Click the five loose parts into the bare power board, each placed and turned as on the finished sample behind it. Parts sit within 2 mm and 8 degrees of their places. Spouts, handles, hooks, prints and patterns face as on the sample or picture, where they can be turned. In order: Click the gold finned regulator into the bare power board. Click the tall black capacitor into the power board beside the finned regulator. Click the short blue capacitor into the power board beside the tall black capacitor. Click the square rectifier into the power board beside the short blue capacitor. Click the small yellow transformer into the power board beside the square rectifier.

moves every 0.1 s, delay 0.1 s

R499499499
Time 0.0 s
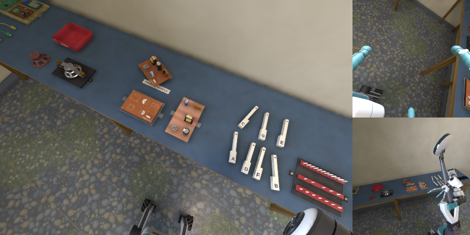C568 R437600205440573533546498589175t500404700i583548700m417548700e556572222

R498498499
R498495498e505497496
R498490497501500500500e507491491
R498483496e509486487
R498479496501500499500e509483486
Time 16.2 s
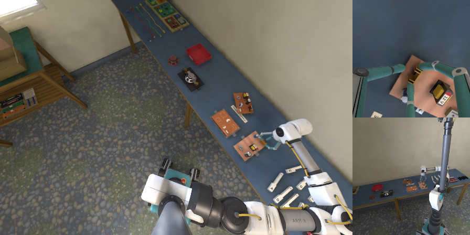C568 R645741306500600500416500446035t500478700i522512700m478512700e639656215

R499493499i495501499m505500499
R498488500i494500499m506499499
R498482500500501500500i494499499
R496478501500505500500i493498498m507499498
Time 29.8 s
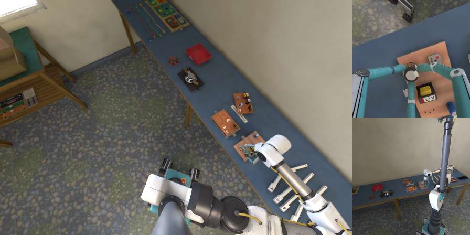C568 R613739285500600500530500595027t500481700i517510700m482510700e636653197

Rt500506498i492496497m507496498
Rt500519492i476486489m523487490
Rt500530487i463478480m537478481
Rt500534485i459475477m542475477
Rt500532486
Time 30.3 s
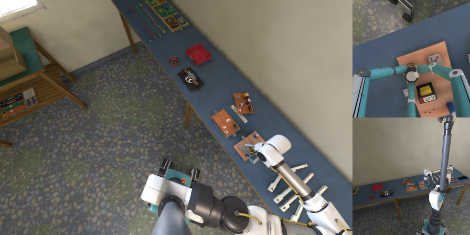C568 R613739285500600500530500595022t500484699i515509699m484510699e636653197

hold
R499497499
R499495499
R499491499
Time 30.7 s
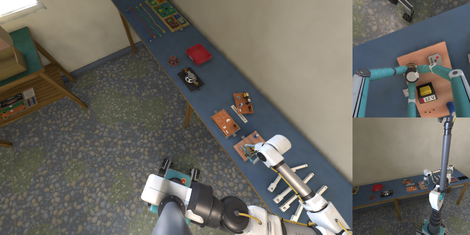C568 R613739285500600500530500595022t500485698i514509699m484511699e636653197

R498486500
R498480501
R496475506
R494473513
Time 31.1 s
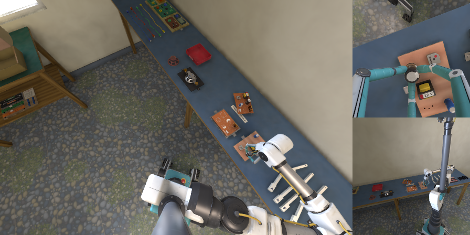C568 R613735285500600500530500595022t500485698i514509699m484511699e636653197

R489477527
R484483539e508502544
R479490553e507503560
R476494560t500531487i459475477m542473476e504502568
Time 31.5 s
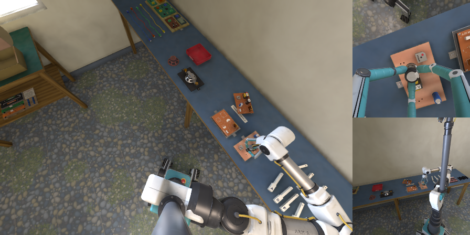C568 R610727293500600500530500595022t500485698i514509699m484511699e638653207

R474498564
R474499565t500528489i463477480m538476479
R474499565t500521493i471481486m530480485
R474499564
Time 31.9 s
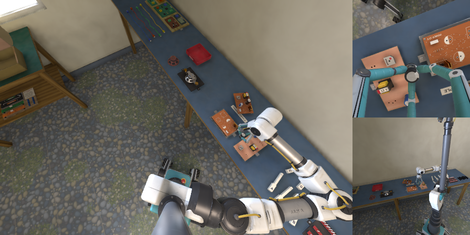C568 R601726315500600499530501595022t500485698i514510699m484510699e638655232

R475502560e484503558
R478506552t500522492i470482486
R484512539
R489516526t500525490i466480483m534479483
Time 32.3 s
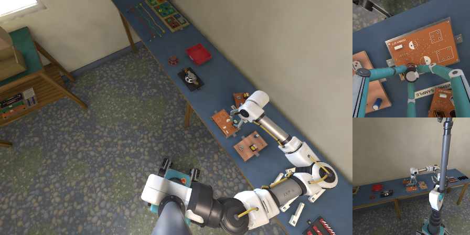C568 R593728337500600499530501595022t500484699i515509699m484510699e633656255

R494517512t500522492i470482486m530481486
R497514504m530481485
R499509500
R499504500501500500500
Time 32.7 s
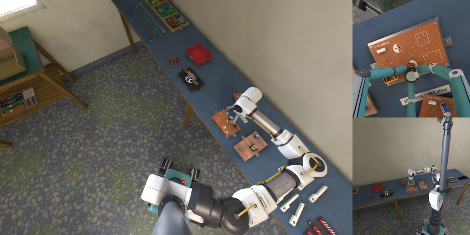C568 R591734344500600499530501595022t500484699i515509699m484510699e630659261

R499501499
hold
hold
hold
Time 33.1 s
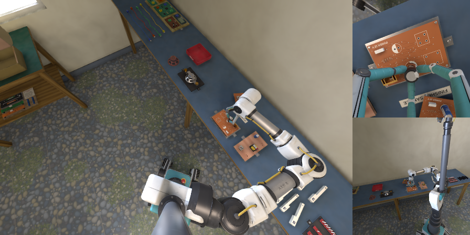C568 R591735344500600500530500595022t500484699i515509699m484510699e630659261

R499499500
R499500500501500499500
R498501499502499499500
R498501499502499499500
R498501499
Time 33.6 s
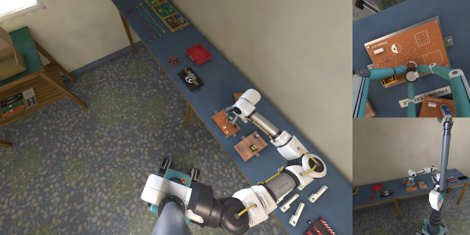C568 R591736344501600501529499596022t500484699i515509699m484510699e630660260

R499502499
R499505499
R499506499
R499506499
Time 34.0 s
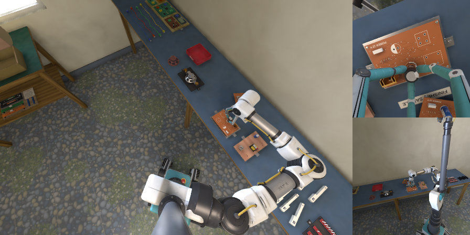C568 R591737344501600502529498596022t500484699i515509699m484510699e630660260

R499506499t500525491i467479483m534478483
Rt500528489i463477480m538476480
Rt500531487i459476477m541474477
hold
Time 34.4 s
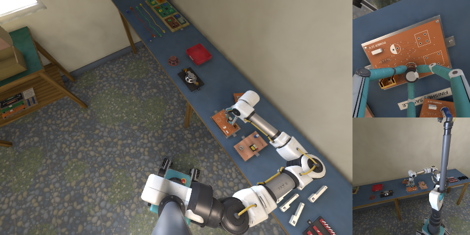C568 R591738344501600502529498596022t500484699i514509699m484510699e630661260

hold
R499504499
R498506499
R498510499
R498513498
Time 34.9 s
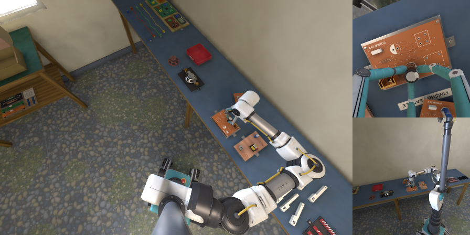C568 R591739345501600502529497596022t500484698i514509699m484510699e630661261

R498514498
R498515498t500533486m541476478
hold
R498514498
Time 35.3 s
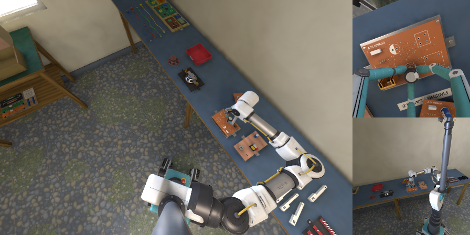C568 R592739346501600503529497596022t500484698i514509698m484510698e631662262

R499509499
R499505499
R499502499
R499499499
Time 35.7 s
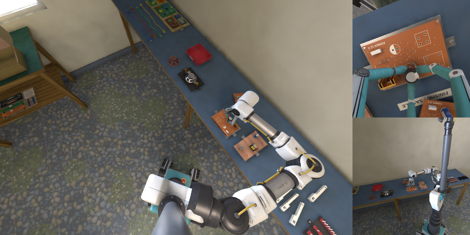C568 R591739345501600502529497596022t500484698i514509698m484510698e631662261

R499499499
hold
hold
R499499499t500517494i479487491m522487491
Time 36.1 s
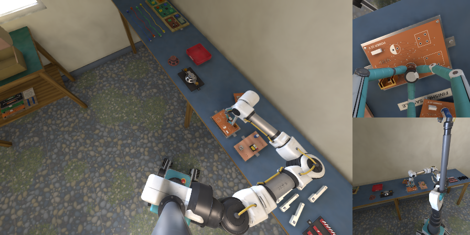C568 R591738344501600502529498596022t500484698i514509698m484510698e630662260

R499498499t500499500i499500500m500500501
Ri501500500m499500500
Rt500499500i501500500m499501500
Rt500499500i501500500m499501500
Rt500498500i501501500m498501500
R499498499t500491501i508505500m494503500
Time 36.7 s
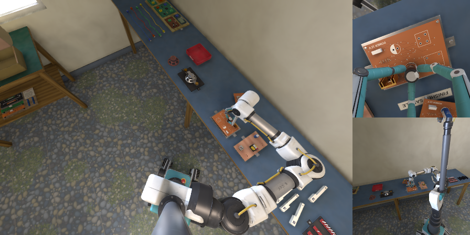C568 R591738344501600502529498596028t500481698i517510699m481512699e630661260

R499495499i508504500e501496499
R499491499t500494501e501494500
R499487499
R503483497500498500500t500499500m499500500
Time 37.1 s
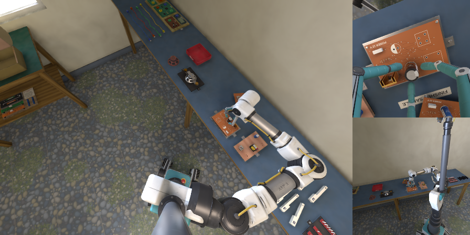C568 R591736344501600502529498596044t500472699i525515699m476515699e630660260

R508480494500495500500t500499500
R518480487500489500500
R528484480499483499500
R540490472499476499500
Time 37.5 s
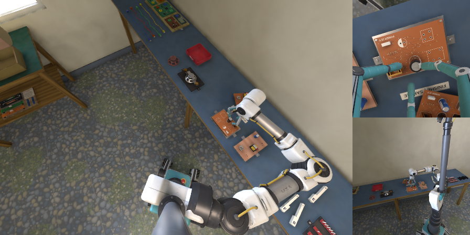C568 R597729340501600502518498598045t500471699i525515699m475515699e633657254

R548495466499471500500
R553498463499469500500e513495451
R554499463499468500500e511494451
R552500464499469500500
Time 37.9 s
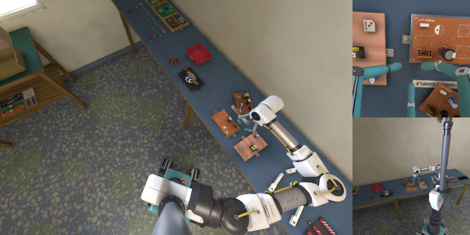C568 R613729329500600501486499599045t500471699i525515699m475515699e637656242

R548503466499471500500
R540507472499476499500
R530511479499481499500
R518514487499488499500
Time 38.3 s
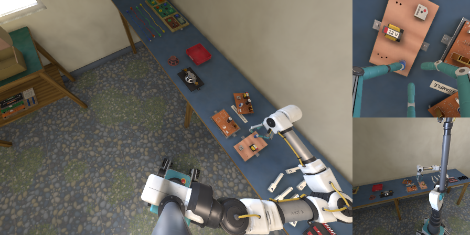C568 R629730318500600501454499589045t500471699i525515699m475515699e638654227

R509514494
R502510497500498500500
R499505499
hold
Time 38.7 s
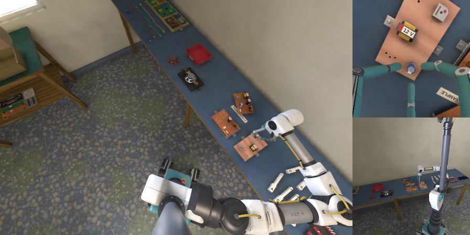C568 R633735316500600500447500585045t500471699i525515699m475515699e639656224

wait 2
R499500499t500504500i496498500m504498500
R499502499
R499505499t500504500i496498500m504498500
R498507499t500503499i497498499m503498499
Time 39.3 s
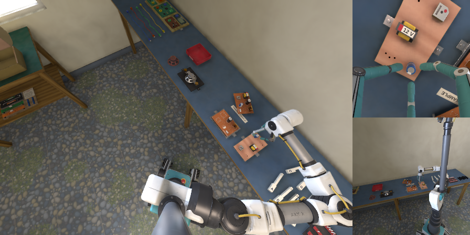C568 R633736316500600500447500585038t500475699i522513699m478513699e639656224

R498510499t500511497i487492496m513492496
R499511499t500501500i498498500m502499500
R499510500t500507499i491495498m509495498
R499508500t500495502i507504503m493504503
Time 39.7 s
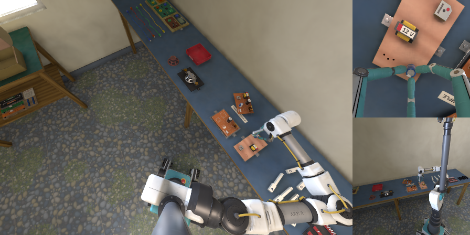C568 R633739316500600500447500585020t500482697i513508697m486508697e639657224

Rm494503502
Ri507504502m493504502
Ri502501500m498501500
R499499499
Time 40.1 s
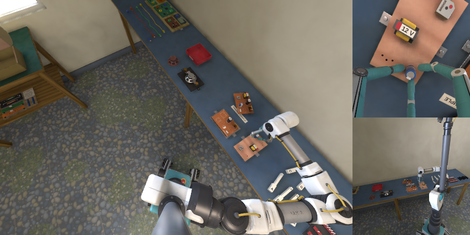C568 R633742316500600500447500585032t500478699i520511700m480511700e638658224

hold
Rt500503500i497498500m502499500
Rt500505500i495497500m504498500
Rt500505500m504498500
Rt500505500i495497500m504498500
Rt500505500i495497500m504498500
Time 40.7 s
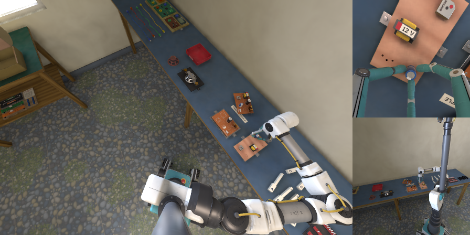C568 R633742316500600500447500585024t500482699i516509700m483510699e638658224

Rt500505500i495497500m504498500
Rt500501500i499499500m500499500
Rt500512495i484491493m516491494
Rt500525489i469482484m531482485
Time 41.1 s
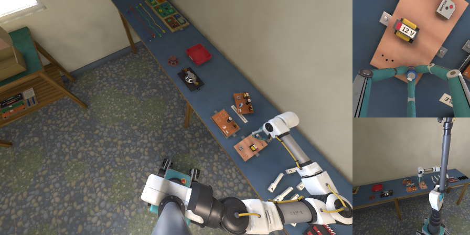C568 R633742316500600500447500585019t500485700i513508700m485509700e639658224

Rt500533484i458476475m541476476
Rt500531486i459476476m541475476
R498498499t500523491i468480483m533479483
R498497499t500519493i471481485m529481485
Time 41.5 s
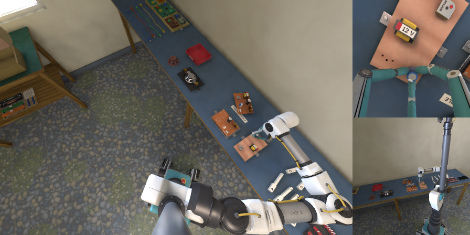C568 R633742316500600500447500585014t500489698i511508699m487509699e638658224

R498494499
R499491500t500520492i471482485
R499486500
R498481500
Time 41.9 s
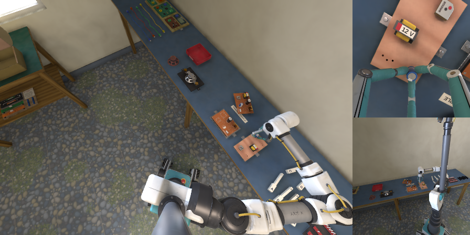C568 R633740316500600500447500585015t500488698i512507699m487509699e639657224

R494475501500504500500
R487472503500510500500e500492504
R476476507500520500500e500493509
R464482511499529500500e499495517
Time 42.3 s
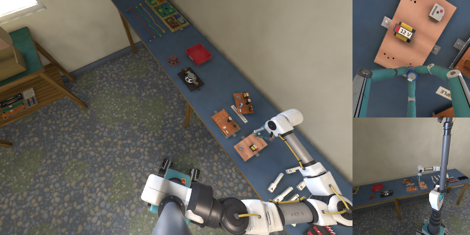C568 R631733316500600500451500587015t500488698i511507699m487509699e639656224

R453490515499539500500
R446495517500545500500t500522492i468482484m531480484
R442498517500549500500t500526490i464480481m535478481
R441499518500551500500t500529488i461478478m539476478
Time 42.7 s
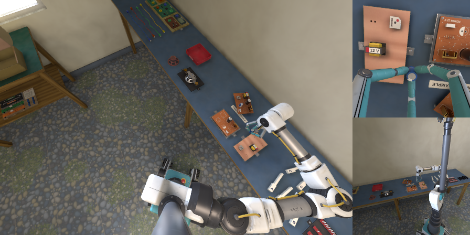C568 R616729321500600500492500600015t500488698i511507699m487508699e638655232

R441498519500551500500t500530487i459477476m541475476e492502538
R442499519500550500500
R446502516500546501500
R453507514500541501500
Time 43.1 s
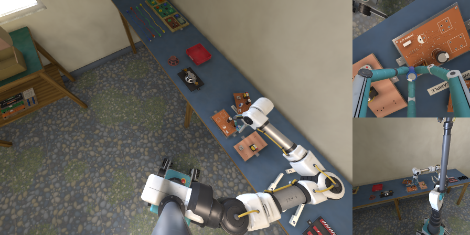C568 R596729328500600500552500586014t500488698i511507699m487508699e635656246

R465513510501531501500
R476517507501521500500
R487517502501511500500t500526489i463478479m537476479
R494514500500505500500t500520493i471483485m529481485
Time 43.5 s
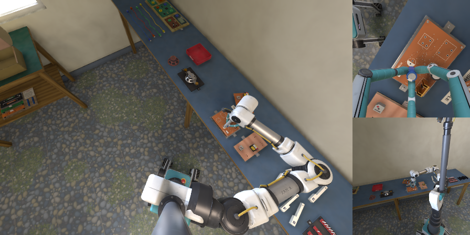C568 R582734333500600500583500556014t500488698i511507699m487508699e632660256

R498509500
hold
R499501500
hold
